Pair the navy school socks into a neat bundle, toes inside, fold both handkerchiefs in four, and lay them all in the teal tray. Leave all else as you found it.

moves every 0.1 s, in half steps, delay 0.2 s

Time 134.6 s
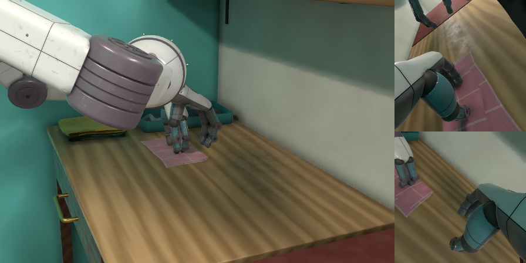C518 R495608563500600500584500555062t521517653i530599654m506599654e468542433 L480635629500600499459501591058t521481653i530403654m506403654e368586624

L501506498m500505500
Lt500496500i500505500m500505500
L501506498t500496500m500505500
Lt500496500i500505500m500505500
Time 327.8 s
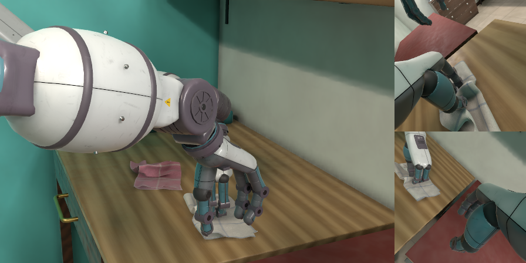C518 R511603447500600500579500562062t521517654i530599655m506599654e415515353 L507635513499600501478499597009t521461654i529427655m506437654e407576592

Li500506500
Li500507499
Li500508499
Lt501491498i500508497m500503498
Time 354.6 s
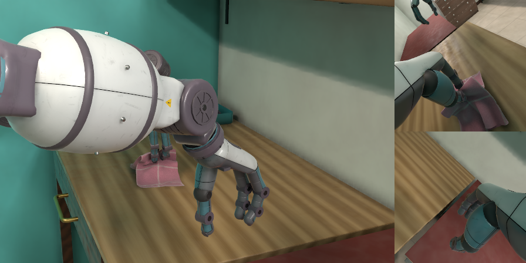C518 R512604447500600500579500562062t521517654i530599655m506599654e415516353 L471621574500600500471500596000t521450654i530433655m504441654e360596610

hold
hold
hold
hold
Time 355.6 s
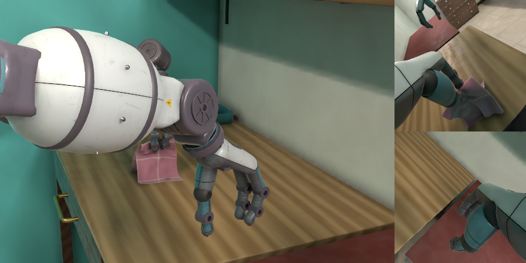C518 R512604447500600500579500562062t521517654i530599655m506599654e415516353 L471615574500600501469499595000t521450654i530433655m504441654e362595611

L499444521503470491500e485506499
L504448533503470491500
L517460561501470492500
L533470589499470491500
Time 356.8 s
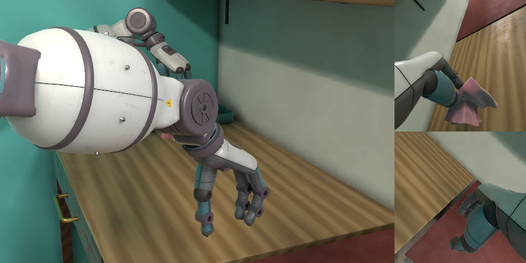C518 R512604447500600500579500562062t521517654i530599655m506599654e415516353 L485593614514599506418508557000t521450654i530433655m504441653e360592618

L533492613499468491500e515488511
L532494612499468491500e517488512
L530498611499468491500e517488512
L529494613499468491500e518484510
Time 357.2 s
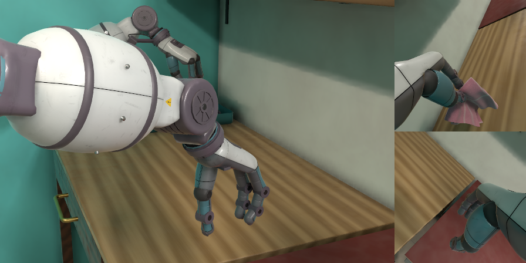C518 R512603447500600500579500562062t521517654i530599655m506599654e415515353 L492590636518598507409514538000t521450654i530433655m504441653e363589620

L525496614499468491500
L521498613499466491500
L518500614499466491500
L514500615499468491500
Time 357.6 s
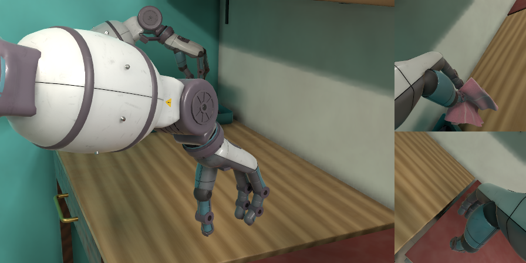C518 R512603447500600500579500562062t521517654i530599655m506599654e415515353 L498590659521597508403520517000t521450654i530433655m504441653e367586623

L508504619498468493500
L504506618499468491500e520484511
L499506616499468491500e518486508
L493508614499468491500
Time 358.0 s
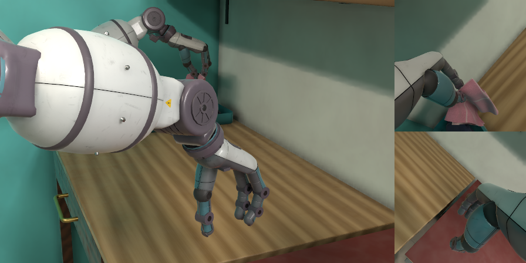C518 R512604447500600500579500562062t521517654i530599655m506599654e415516353 L501590682524597511403524495000t521450654i530433655m504441654e371582626

L484508615500466494500
L478508607500468494500
L483508568499480496500
L493506527
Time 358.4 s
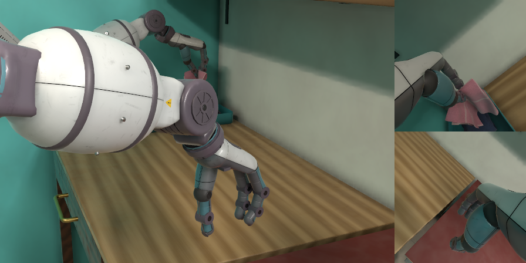C518 R512604447500600500579500562062t521517654i530599655m506599654e415516353 L500591705526596514408529473000t521450654i530433655m504441653e374578629

L501502503503498499500
hold
hold
hold
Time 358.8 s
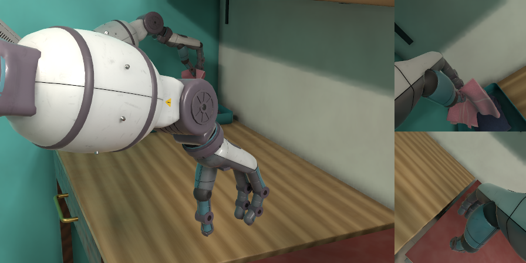C518 R512604447500600500579500562062t521517654i530599655m506599654e415516353 L498592714527595516412531465000t521450654i530433655m504441654e374577631

hold
hold
hold
hold
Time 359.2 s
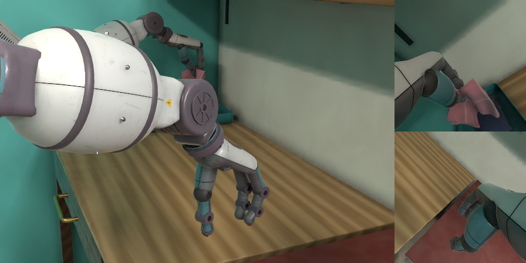C518 R512604447500600500579500562062t521517654i530599655m506599654e415516353 L498592714527595516412531465000t521450654i530433655m504441653e374577630

hold
hold
hold
hold
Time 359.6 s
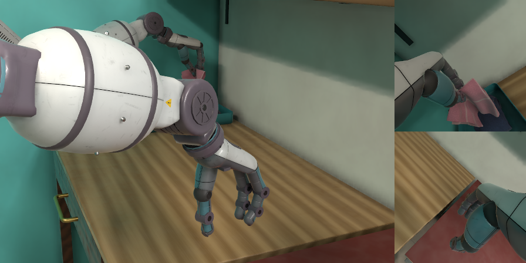C518 R512604447500600500579500562062t521517654i530599655m506599654e415516353 L498592714527595516412531465000t521450654i530433655m504441654e374577630

hold
hold
hold
L498504499
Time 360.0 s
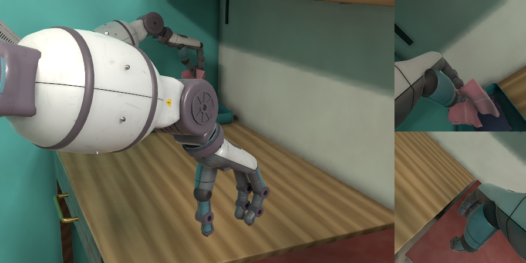C518 R512604447500600500579500562062t521517654i530599655m506599654e415516353 L498592714527595516412531465000t521450654i530433655m504441654e374577630

L491526497502500494500
L481552494505500491500
L470570488506500487500
L465566486505500485500
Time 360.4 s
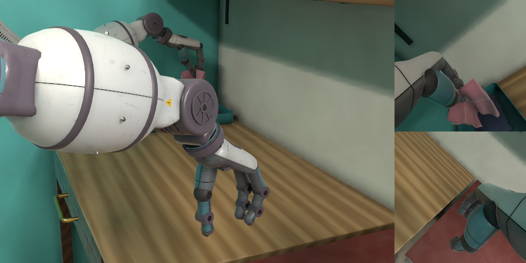C518 R512603447500600500579500562062t521517654i530599655m506599654e415515353 L497593714528595517412532465000t521450654i530433655m504441654e373578630

L457562483505500485500
L455560483505500487500e441546461
L451556481506500487500
L450556479506500487500
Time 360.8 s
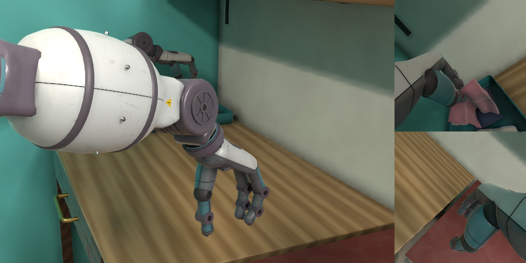C518 R512604447500600500579500562062t521517654i530599655m506599654e415516353 L491606711536591520415541466000t521450654i530433655m504441653e362588624

L446554478506500487500
L446550478505500485500
L442544478505500485500
L440540478505500487500e422522474
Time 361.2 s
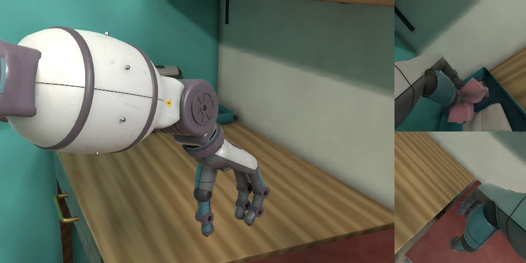C518 R512604447500600500579500562062t521517654i530599655m506599654e415516353 L481617707544587524419550468000t521450654i530433655m504441653e350596616

L437534474505502487500e419518477
L441528474505502487500e420512481
L459520484
L483506494501500496500
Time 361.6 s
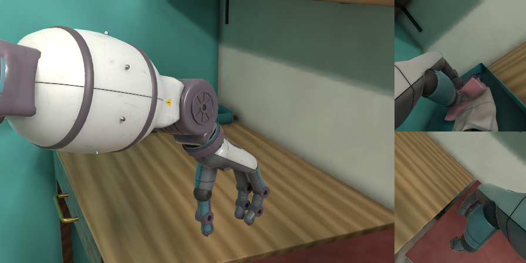C518 R512603447500600500579500562062t521517654i530599655m506599654e415515353 L470624703552581527425558470000t521450654i530433655m504441653e334601611

hold
hold
L502502501
hold
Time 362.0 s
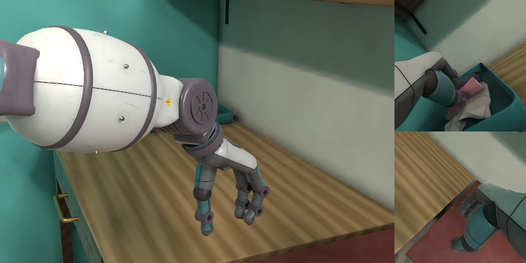C518 R512603447500600500579500562062t521517654i530599655m506599654e415515353 L464626701555579528427562471000t521450654i530433655m504441653e327601609

hold
L495502496501500496500
L489502494503500492500
L484506492503500491500
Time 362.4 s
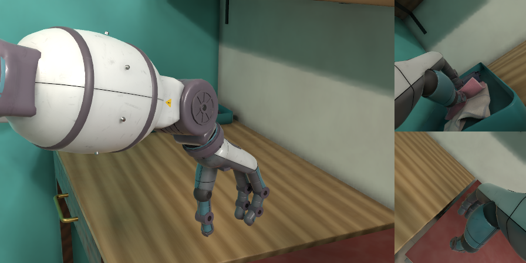C518 R512604447500600500579500562062t521517654i530599655m506599654e415516353 L464627701555579528427562471000t521450654i530433655m504441653e327601610

L485504493503500492500i499526488
L489500494499502502500t504473488i499517492m503504497
L492496497496500511500t502496496i500500497m502490500
L496494499494500517500t501512499i500488500m501482501
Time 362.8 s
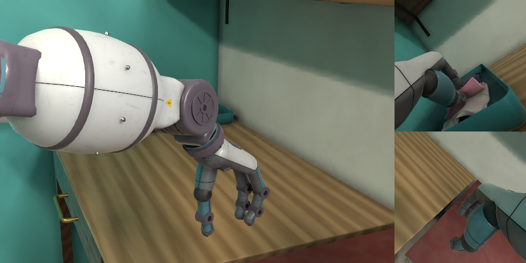C518 R512604447500600500579500562062t521517654i530599655m506599654e415516353 L462627699559575530430566472000t521450654i530433655m504441653e321601610

L495498496492500518500t500516500i501488500m501483500
L494494500492500518500t500516502i500489501m500487501
L494494500491500520500t500506501i500496500m500495501
L494496500493498521500
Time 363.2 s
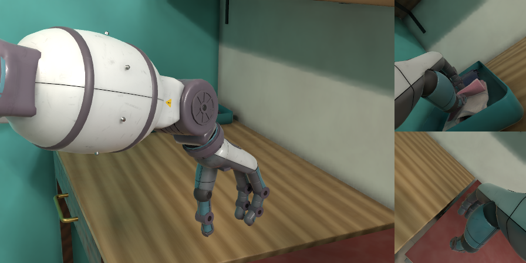C518 R512604447500600500579500562062t521517654i530599655m506599654e415516353 L460627699552581526424558470015t522459652i530423655m506424654e324602608

L494496498493498521500t500499500i500501500m500501500
L492496493490500524500
L488494492488500530500
L485496489486500535500
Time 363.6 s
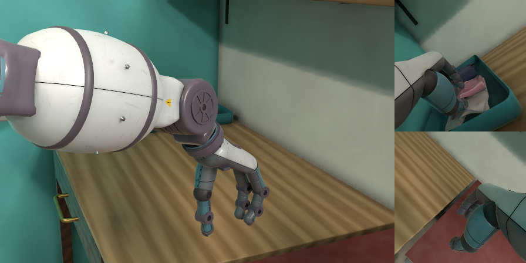C518 R512604447500600500579500562062t521517654i530599655m506599654e415516353 L459627698540589522417546467026t522465653i530419655m506419655e329602608

L485496489486500535500
L486494491486500535500e531482534
L487496489487500533500
L492496493490500522500
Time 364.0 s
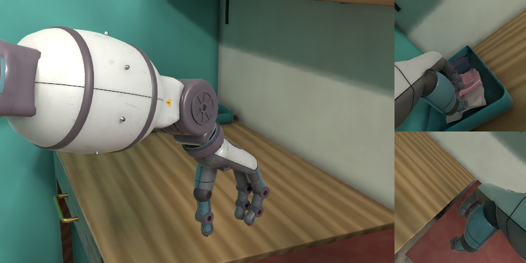C518 R512604447500600500579500562062t521517654i530599655m506599654e415516353 L455626696520597514410524464025t521465653i530420655m506420655e333600613

hold
hold
hold
hold
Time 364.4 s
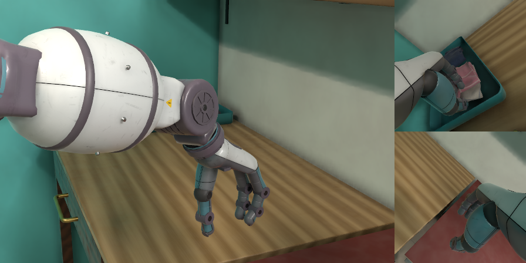C518 R512604447500600500579500562062t521517654i530599655m506599654e415516353 L452625694505600508407507463025t521465653i530420655m506420655e336597618

L501462496t500503500i500497500m500497500
L498424495t500506500i500493500m500493500
L494398492503502499500t500509500i500490500m500490500
L491404489t500511500i500489500m500489500
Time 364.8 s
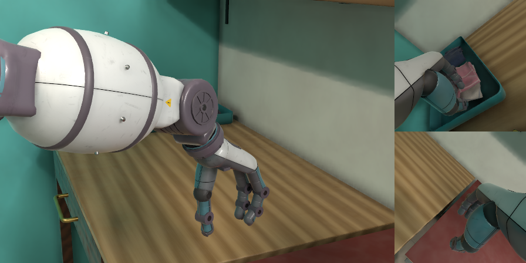C518 R512604447500600500579500562062t521517654i530599655m506599654e415516353 L452625694505600507407507463025t521465653i530420655m506420655e337597618

L489404483501502498500t500511500i500490500m500489500
L488404479499502497500t500509500i500492500e503488516
L482408473t500505500i500496500e502490513
L479410468500502500500e501490515
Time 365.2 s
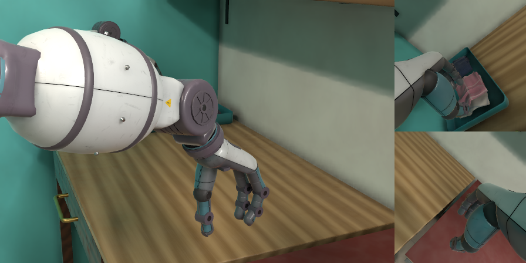C518 R512604447500600500579500562062t521517654i530599655m506599654e415516353 L451606692505599509407508464048t521476653i530408655m506408655e336594623

L475414462500504500500e497492516
L476420460
L484448473498502499500
L493480489
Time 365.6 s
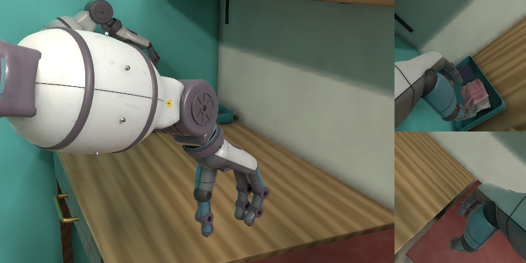C518 R512604447500600500579500562062t521517654i530599655m506599654e415516353 L447586686507599509407510466060t521482653i530402655m506402655e336592625

L500500500
L501502503500500500500
hold
hold
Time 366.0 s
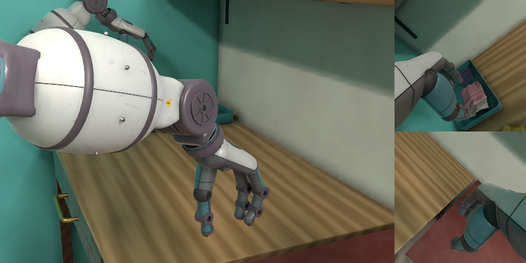C518 R512604447500600500579500562062t521517654i530599655m506599654e415516353 L445579682508599509406510466060t521482653i530402655m506402655e335592626

hold
hold
L500500500
hold
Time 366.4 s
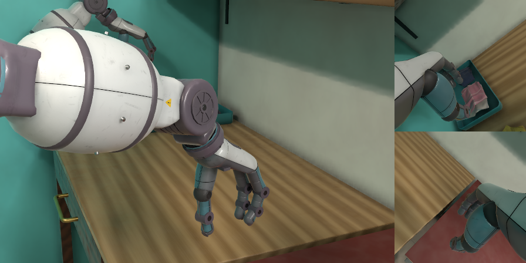C518 R512604447500600500579500562062t521517654i530599655m506599654e415516353 L445579682508599509406510466060t521482653i530402655m506402655e335592626

hold
hold
hold
hold
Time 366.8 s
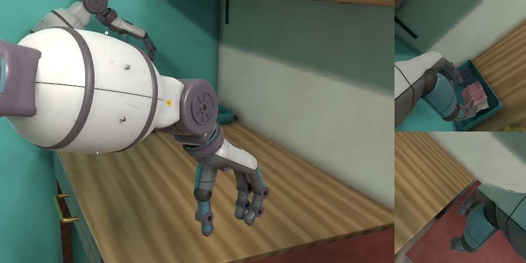C518 R512604447500600500579500562062t521517654i530599655m506599654e415516353 L445579682508599509406510466060t521482653i530402655m506402655e335592626

hold
hold
